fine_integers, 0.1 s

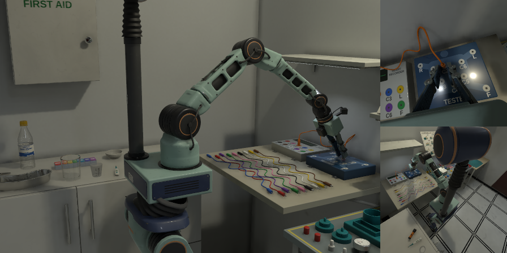R 764 0 69, 54 -1 -84, -1 -100 0, 21. Base. Camera -482 -1178 555, 41 88 -23, 91 -42 0
76406,27,6930,30087,-214,8875,2073,0,0,0

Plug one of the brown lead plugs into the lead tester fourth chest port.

76182,21,7330,30058,-186,8901,2071,0,-1,-1
